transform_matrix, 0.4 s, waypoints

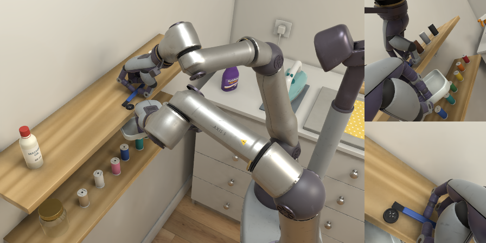R 507 -90 1241, 8 0 -100, 92 -40 8, 0, tips 17 38 112, 24 61 114, 6 32 79, -11 28 70. L 440 26 1211, 16 -27 -95, -42 85 -32, 0, tips 17 -45 135, 23 -61 137, 5 -60 138, -13 -60 133. Camera 279 752 1892, 8 -75 -66, -99 -14 3
right matrix: 0.394 0.915 0.085 0.507 0.919 -0.395 -0.005 -0.090 0.029 0.080 -0.996 1.241; gripper: 0.000; thumb: 0.017 0.038 0.112; index: 0.024 0.061 0.114; middle: 0.006 0.032 0.079; ring: -0.011 0.028 0.070
left matrix: -0.896 -0.416 0.156 0.440 -0.444 0.853 -0.275 0.026 -0.019 -0.316 -0.949 1.211; gripper: 0.000; thumb: 0.017 -0.045 0.135; index: 0.023 -0.061 0.137; middle: 0.005 -0.060 0.138; ring: -0.013 -0.060 0.133

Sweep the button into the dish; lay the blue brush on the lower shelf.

right matrix: 0.394 0.916 0.082 0.486 0.919 -0.395 -0.004 -0.082 0.029 0.077 -0.997 1.241; thumb: 0.017 0.039 0.110; index: 0.024 0.059 0.112; middle: 0.005 0.032 0.078
left matrix: -0.896 -0.415 0.158 0.440 -0.444 0.852 -0.276 0.026 -0.020 -0.317 -0.948 1.211; thumb: 0.016 -0.063 0.127; index: 0.022 -0.050 0.133; middle: 0.005 -0.052 0.134; ring: -0.013 -0.059 0.132
